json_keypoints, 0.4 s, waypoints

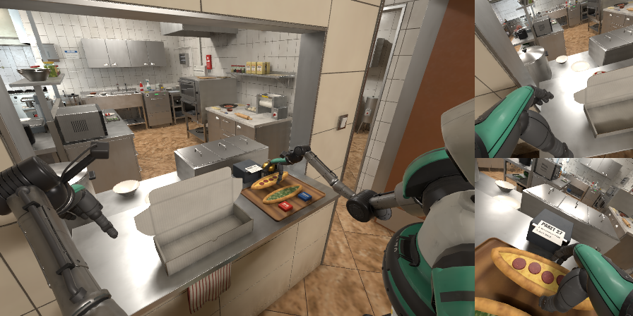R 590 -442 47, 14 21 -97, 94 -33 6, 71, tips 15 6 125, 24 92 126, 6 91 126, -10 42 56, -22 42 51. L 641 308 281, -6 -37 -93, -99 16 0, 96, tips 15 12 123, 21 -106 124, 4 -106 125, -13 -107 122, -28 -104 102. Base. Camera 178 439 606, 53 -74 -42, -81 -58 0
{"right": {"points": [573.0, -466.6, 163.7, 547.0, -426.9, 44.5, 632.3, -456.8, 50.3], "thumb": [15.0, 6.0, 124.5], "index": [23.6, 91.7, 125.6], "middle": [6.2, 91.5, 125.6], "ring": [-10.0, 42.0, 56.4], "little": [-21.7, 41.6, 51.4]}, "left": {"points": [647.7, 352.4, 392.0, 583.3, 317.4, 280.6, 697.8, 299.3, 280.5], "thumb": [15.1, 12.0, 123.1], "index": [21.1, -105.7, 124.2], "middle": [4.0, -106.2, 125.3], "ring": [-12.5, -106.9, 121.6], "little": [-28.1, -104.4, 102.2]}, "base": [0.0, 0.0, 0.000]}

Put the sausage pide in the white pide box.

{"right": {"points": [534.6, -436.1, 198.5, 515.7, -398.8, 79.8, 586.9, -423.8, 84.7], "thumb": [15.6, 21.2, 124.5], "index": [22.9, 81.3, 125.9], "middle": [6.3, 85.5, 125.5], "ring": [-10.5, 41.5, 56.9], "little": [-21.1, 40.8, 52.0]}, "left": {"points": [647.2, 352.7, 392.1, 582.8, 317.8, 280.7, 697.4, 299.6, 280.6], "thumb": [15.0, 12.0, 123.1], "index": [21.1, -105.6, 124.2]}}
